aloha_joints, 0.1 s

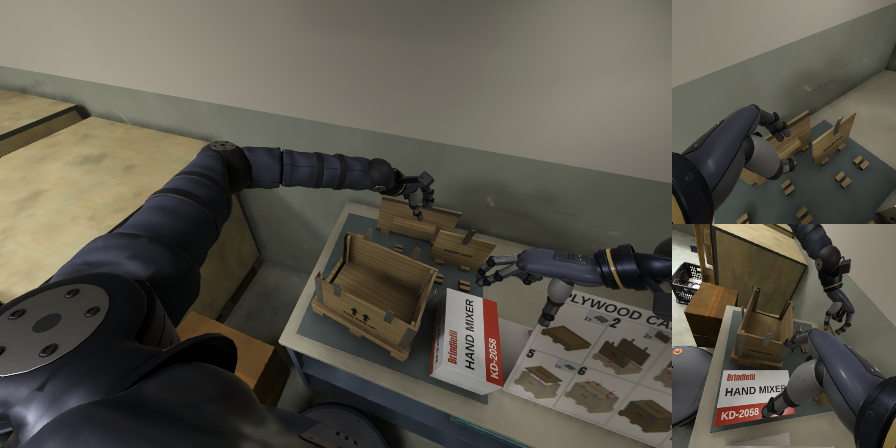R joints 74 55 -78 104 112 -62 -31, 464 -144 292, -22 11 -97, 27 96 5, 96, tips 15 -12 123, 24 102 126, 6 106 125, -10 40 67, -21 39 60. L joints 78 35 -95 83 55 -30 68, 674 71 240, 8 -45 -89, -99 10 -14, 32, tips 14 -23 124, 23 -70 125, 7 -70 125, -10 -40 66, -21 -40 59. Torso joints 795. Base. Camera 119 39 735, 58 33 -74, 49 -87 0
[1.367, 0.607, -1.666, 1.441, 0.962, -0.515, 1.191, 0.33, 0.014, -0.023, 0.124, 0.023, -0.070, 0.125, 0.007, -0.070, 0.125, -0.010, -0.040, 0.066, -0.021, -0.040, 0.059, 1.289, 0.963, -1.363, 1.808, 1.959, -1.080, -0.535, 1.00, 0.015, -0.012, 0.123, 0.024, 0.102, 0.126, 0.006, 0.106, 0.125, -0.010, 0.040, 0.067, -0.021, 0.039, 0.060, 0.795, 0.000, 0.000, 0.000]

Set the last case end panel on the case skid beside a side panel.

[1.321, 0.443, -1.611, 1.328, 0.839, -0.630, 1.399, 0.33, 0.015, -0.023, 0.124, 0.023, -0.070, 0.125, 0.007, -0.070, 0.125, -0.010, -0.040, 0.066, -0.021, -0.040, 0.059, 1.237, 1.069, -1.348, 1.838, 1.946, -1.010, -0.590, 1.00, 0.015, -0.011, 0.123, 0.024, 0.105, 0.125, 0.006, 0.106, 0.125, -0.010, 0.040, 0.066, -0.022, 0.039, 0.059, 0.794, 0.000, 0.000, -0.001]
